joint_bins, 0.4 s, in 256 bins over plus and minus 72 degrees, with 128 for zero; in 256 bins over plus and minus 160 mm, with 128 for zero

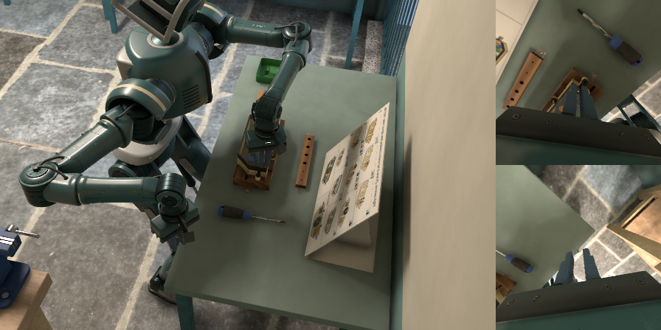R joints 79 107 -72 125 -83 94 -133, 267 -453 151, 0 0 -100, -46 -89 0, 19. L joints 99 1 -96 94 -82 83 -145, 368 -84 121, 0 -1 -100, -83 -55 0, 8. Torso joints 380. Base. Camera 668 -1096 1256, -22 64 -74, 93 35 3

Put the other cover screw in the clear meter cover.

128 128 128 128 128 128 128 43 125 125 126 129 124 126 118 13 128 128 128 128
